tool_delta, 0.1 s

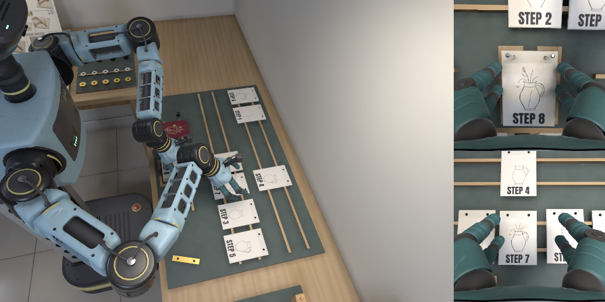R 67 821 460, 56 82 14, 24 0 -97, 78, tips 19 -47 131, 19 47 131, -19 48 131, -19 -47 131. L -109 865 551, 39 92 9, 23 0 -97, 74, tips 19 45 131, 19 -45 131, -19 -47 131, -19 47 131. Base. Camera 1711, 4 82 58, 100 -5 0

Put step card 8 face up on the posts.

R500500500500500500501t500500500i500500500m500500500r500500499 L500500501500500500501t500500500i500500500m500525498r500475498 B500500500
